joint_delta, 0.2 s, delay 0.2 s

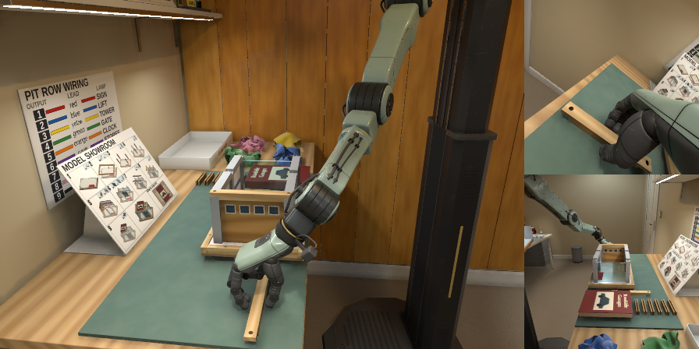R joints -62 46 26 -39 -62 83, 500 565 30, 0 0 -100, 100 -8 0, 33, tips 19 30 149, 31 82 150, 8 82 150, -13 49 80. Torso joints 803. Base. Camera 431 1238 581, 7 -93 -36, -100 -6 -3

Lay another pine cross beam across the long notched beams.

R500499501500500499487t500507500i500493500m500492500r500500500
